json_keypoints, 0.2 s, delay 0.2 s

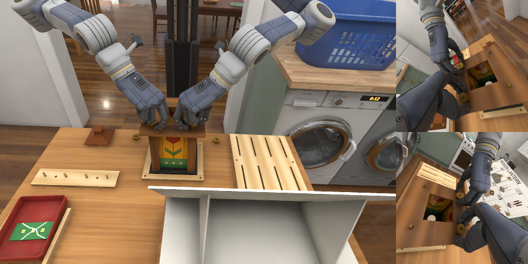R 502 -54 187, 0 -1 -100, 43 90 -1, 30, tips 15 25 124, 24 69 125, 6 69 125, -10 41 61, -22 40 55. L 503 58 187, 0 1 -100, -26 97 1, 29, tips 16 -25 124, 24 -68 125, 6 -69 125, -10 -39 60, -22 -41 55. Base. Camera 973 46 577, -74 4 -67, 0 100 6
{"right": {"points": [501.9, -52.8, 306.5, 491.2, -76.1, 186.7, 512.4, -31.3, 186.3], "thumb": [15.2, 24.7, 124.2], "index": [23.9, 69.3, 125.0], "middle": [5.7, 69.1, 125.1], "ring": [-9.9, 40.8, 61.1], "little": [-21.9, 40.1, 54.6]}, "left": {"points": [502.8, 56.7, 307.0, 496.3, 81.4, 187.2, 509.1, 34.1, 186.8], "thumb": [15.8, -24.8, 124.2], "index": [24.1, -68.2, 124.9], "middle": [6.1, -69.5, 124.7], "ring": [-9.7, -39.4, 60.0], "little": [-22.1, -40.5, 54.7]}, "base": [0.0, 0.0, 0.000]}

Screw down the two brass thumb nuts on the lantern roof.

{"right": {"points": [501.8, -52.9, 307.0, 508.6, -77.3, 187.1, 496.1, -28.8, 187.0], "thumb": [14.7, 24.6, 124.3], "index": [23.9, 68.9, 125.0], "middle": [5.7, 68.8, 125.2], "ring": [-9.9, 40.8, 63.9], "little": [-21.6, 40.3, 57.4]}, "left": {"points": [502.7, 56.1, 306.6, 481.5, 71.2, 186.8, 522.3, 42.1, 186.4], "thumb": [15.0, -24.0, 124.2], "index": [24.1, -68.9, 124.8], "middle": [6.1, -69.7, 124.7], "ring": [-9.7, -39.9, 65.2], "little": [-21.5, -39.7, 59.2]}, "base": [0.1, 0.1, 0.000]}
